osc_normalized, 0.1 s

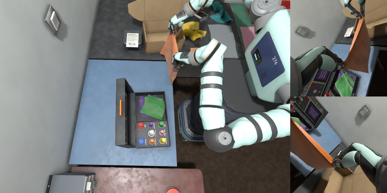R 433 -239 253, 0 1 -100, 100 9 0, 0, tips 12 33 105, 19 39 104, 3 42 107. L 432 -33 253, 0 0 -100, -86 50 0, 0, tips 14 -38 104, 19 -43 106, 3 -37 105. Base. Camera 601 379 870, -2 -39 -92, -100 1 2

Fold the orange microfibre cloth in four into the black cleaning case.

[0.000, 0.000, 0.000, 0.000, 0.000, 0.000, 1.00, 0.000, 0.000, 0.000, 0.000, 0.000, 0.000, 0.000, 0.000, 0.000, 0.000, 0.000, 0.000, 0.000, 0.000, 0.000, 1.00, 0.000, 0.000, 0.000, 0.000, 0.000, 0.000, 0.000, 0.000, 0.000, 0.000, 0.000, 0.000]
